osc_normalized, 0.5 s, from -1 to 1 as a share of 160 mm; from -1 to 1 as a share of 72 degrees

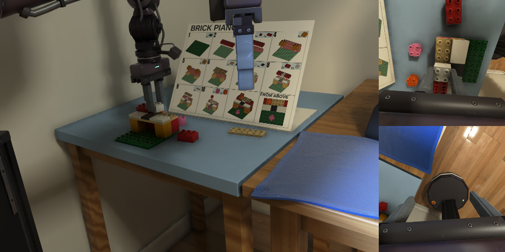R 373 44 1008, 0 0 -100, 0 -100 0, 110. L 134 451 841, 0 0 -100, -52 -85 0, 31. Base. Camera 360 -494 1129, -13 93 -35, 99 11 -9

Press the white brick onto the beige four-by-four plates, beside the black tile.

[0.000, 0.000, 0.000, 0.000, 0.000, 0.000, -1.00, -0.004, 0.011, -0.009, -0.001, 0.000, 0.007, 1.00, 0.000, 0.000, 0.000]
